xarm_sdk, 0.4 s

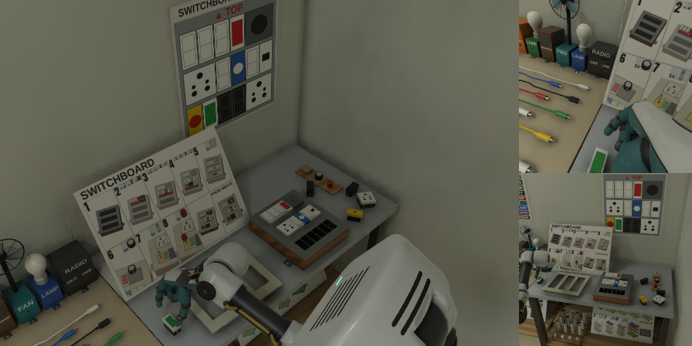R 540 -255 61, 10 44 -89, 97 -23 -1, 35, tips 15 12 124, 15 82 126, 6 44 74, -10 40 66, -21 39 60. Base. Camera -24 244 1051, 42 -66 -63, -84 -54 0
arm.set_servo_cartesian([539.6, -255.1, 61.1, -179.6, -26.9, 76.7])
arm.set_gripper_position(314)
arm.move_thumb(14.7, 12.2, 124.4)
arm.move_index(14.9, 81.7, 125.6)
arm.move_middle(6.3, 43.6, 74.3)
arm.move_ring(-9.5, 40.1, 66.0)
arm.move_little(-21.4, 39.0, 59.5)
base.move(0.0, 0.0, 0.0)

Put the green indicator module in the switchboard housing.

arm.set_servo_cartesian([539.4, -254.4, 59.1, -179.7, -26.9, 76.7])
arm.move_thumb(15.3, 12.5, 124.9)
arm.move_index(14.9, 81.6, 125.6)
arm.move_middle(6.3, 43.4, 73.9)
arm.move_ring(-9.5, 40.1, 66.2)
arm.move_little(-21.3, 39.0, 59.6)
base.move(0.0, 0.1, 0.0)
